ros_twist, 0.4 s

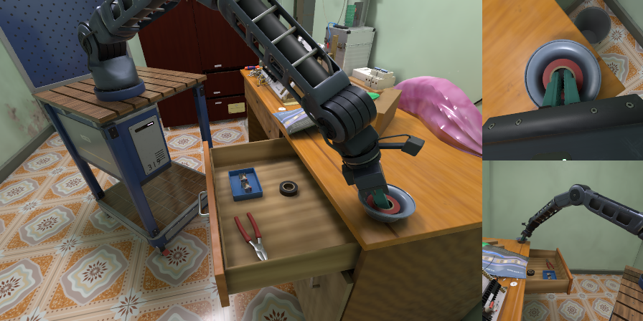R 1183 -156 180, 46 15 -87, 31 -95 0, 7. Camera 1168 -619 562, -50 65 -56, 82 57 -6

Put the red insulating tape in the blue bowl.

twist: {linear: {x: 0.000, y: -0.001, z: 0.007}, angular: {x: 0.00, y: 0.00, z: 0.00}}
gripper: {position: 0.002}
